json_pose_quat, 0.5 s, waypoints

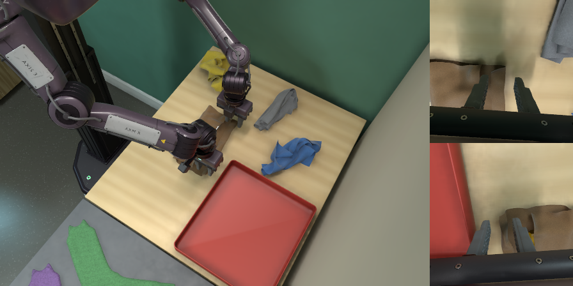R 517 -75 847, 6 0 -100, -100 0 -6, 33. L 499 138 835, 5 0 -100, 100 0 5, 38. Base. Camera 799 -510 1957, -24 42 -88, 85 53 2
{"right": {"position": [0.517, -0.075, 0.847], "rotation": [0.018, -0.707, 0.706, -0.021], "gripper": 0.033}, "left": {"position": [0.499, 0.138, 0.835], "rotation": [0.018, 0.708, 0.706, 0.019], "gripper": 0.038}, "base": [0.000, 0.000, 0.000]}

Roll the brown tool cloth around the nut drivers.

{"right": {"position": [0.518, -0.075, 0.836]}, "left": {"position": [0.499, 0.138, 0.818], "rotation": [0.019, 0.707, 0.706, 0.020]}}
